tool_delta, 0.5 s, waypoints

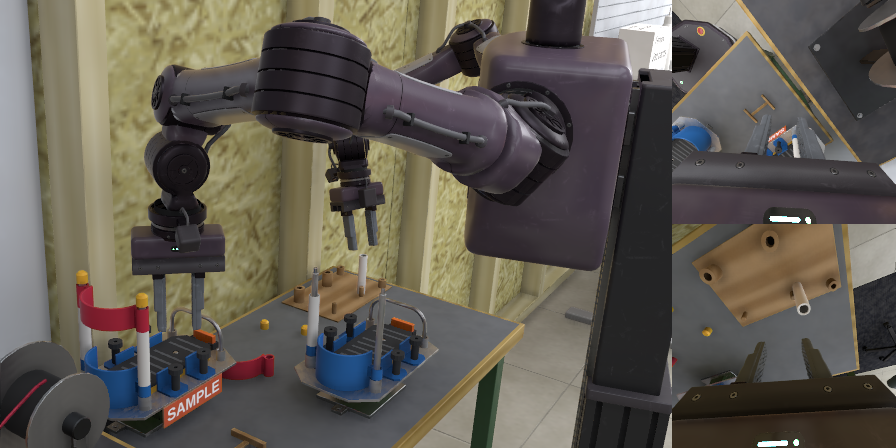R 90 624 1614, 18 96 -23, 79 0 62, 44. L -173 483 945, 0 100 1, -98 0 -22, 32. Base. Camera 760, 2 34 94, 100 -5 0

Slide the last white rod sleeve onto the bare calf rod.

R530531507512497538500 L500501500500500501500 B500500500
